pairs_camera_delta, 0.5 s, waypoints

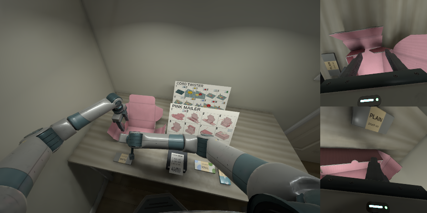R -229 222 791, -44 23 87, -89 -27 -37, 0. L -261 134 867, 0 65 76, 14 -75 65, 81. Base. Camera 808, 0 -68 -73

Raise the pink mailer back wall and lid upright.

R: position x=+8 y=-11 z=-15 rotation rx=-2.8 ry=+1.9 rz=-1.2 | L: position x=-7 y=+44 z=-2 rotation rx=-2.2 ry=+0.0 rz=+0.1 grip=-1 | base forward=+0 left=+0 turn_left=+0.0
